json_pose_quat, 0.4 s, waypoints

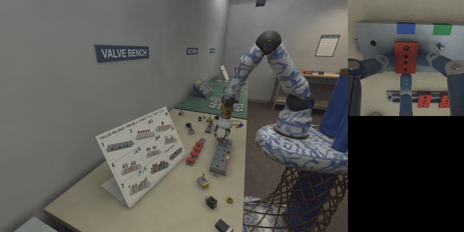R 381 -88 51, 0 0 -100, 75 66 0, 30, tips 0 -25 146, 21 12 146, -18 10 145. Base. Camera 632 798 565, 5 -92 -38, -100 -6 1
{"arm": {"position": [0.381, -0.088, 0.051], "rotation": [0.001, 0.410, 0.912, 0.002], "gripper": 0.030, "thumb": [0.000, -0.025, 0.146], "index": [0.021, 0.012, 0.146], "middle": [-0.018, 0.010, 0.145]}, "base": [0.000, 0.000, 0.000]}

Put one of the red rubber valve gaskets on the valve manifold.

{"arm": {"position": [0.381, -0.088, 0.047], "gripper": 0.015, "thumb": [0.000, -0.022, 0.145], "index": [0.018, 0.009, 0.145], "middle": [-0.017, 0.010, 0.145]}}
